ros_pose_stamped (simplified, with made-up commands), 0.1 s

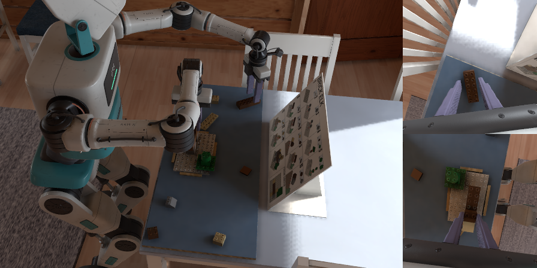R 383 48 116, 0 1 -100, -99 11 0, 31. L 615 289 54, 0 0 -100, 43 -90 0, 46. Base. Camera 438 -1028 1224, -1 68 -73, 100 3 1
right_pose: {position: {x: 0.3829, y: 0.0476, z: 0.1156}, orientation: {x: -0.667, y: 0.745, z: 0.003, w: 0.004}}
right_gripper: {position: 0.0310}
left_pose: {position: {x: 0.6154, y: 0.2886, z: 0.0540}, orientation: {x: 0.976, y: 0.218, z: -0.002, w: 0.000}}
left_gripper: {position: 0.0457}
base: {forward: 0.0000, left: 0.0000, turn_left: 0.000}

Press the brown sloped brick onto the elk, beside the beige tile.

right_pose: {position: {x: 0.3821, y: 0.0472, z: 0.1041}, orientation: {x: -0.667, y: 0.745, z: 0.001, w: 0.002}}
right_gripper: {position: 0.0000}
left_pose: {position: {x: 0.6159, y: 0.2888, z: 0.0532}, orientation: {x: 0.976, y: 0.218, z: -0.002, w: 0.000}}
